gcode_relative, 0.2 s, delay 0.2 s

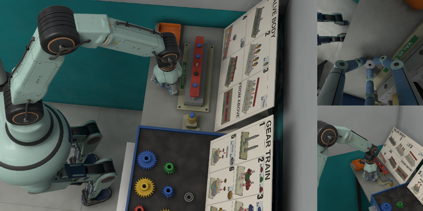R 437 -76 18, 0 0 -100, 87 -50 0, 20, tips 0 -18 146, 16 8 146, -15 8 145. Base. Camera 170 -748 1458, 13 39 -91, 92 -40 -4

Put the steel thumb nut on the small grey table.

G91 G1 X0.0 Y0.0 Z0.0 A0.0 B0.0 C0.0 S24.7
M100 (thumb) 0.0 -6.1 1.6
M100 (index) 7.3 3.7 2.1
M100 (middle) -6.4 3.7 1.7
